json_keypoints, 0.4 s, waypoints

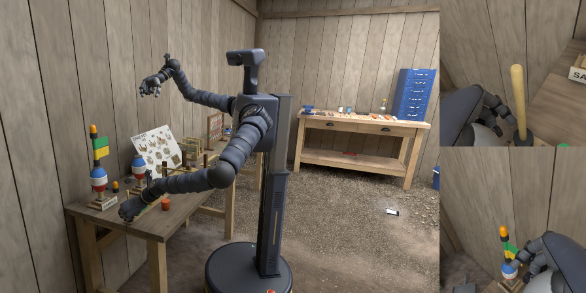R 540 -56 1295, 5 64 -77, 100 -9 0, 33, tips 15 14 124, 15 79 125, 7 44 74, -10 40 66, -21 39 60. L 616 222 804, 18 -47 -87, -94 -35 0, 25, tips 15 -19 124, 15 -75 125, 6 -44 74, -10 -40 66, -21 -40 59. Base. Camera 376 1264 1428, -14 -95 -29, -99 14 2
{"right": {"points": [533.6, -132.9, 1386.9, 513.4, -53.6, 1295.2, 566.1, -58.1, 1294.9], "thumb": [14.9, 13.6, 124.1], "index": [15.3, 79.2, 125.4], "middle": [6.5, 43.8, 74.2], "ring": [-9.7, 40.1, 66.2], "little": [-21.1, 38.8, 59.7]}, "left": {"points": [595.3, 277.9, 908.4, 595.0, 213.8, 804.4, 637.6, 229.6, 804.5], "thumb": [15.1, -18.7, 124.0], "index": [15.4, -74.7, 125.1], "middle": [6.3, -43.6, 73.9], "ring": [-10.1, -40.4, 65.9], "little": [-21.5, -39.5, 59.4]}, "base": [0.0, 0.0, 0.000]}

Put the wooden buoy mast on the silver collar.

{"right": {"points": [533.2, -132.7, 1387.0, 513.0, -53.4, 1295.3, 565.7, -57.9, 1295.1], "thumb": [14.3, 14.2, 124.1], "index": [15.3, 79.4, 125.4], "middle": [6.5, 43.9, 74.0], "ring": [-9.7, 40.1, 65.9], "little": [-20.9, 38.8, 59.7]}, "left": {"points": [597.8, 269.5, 893.9, 597.6, 205.4, 789.9, 640.6, 221.4, 790.1], "thumb": [15.2, -18.4, 124.0], "index": [15.5, -74.9, 125.1], "middle": [6.3, -43.2, 74.2], "ring": [-10.1, -40.8, 65.9], "little": [-21.1, -39.7, 59.5]}}
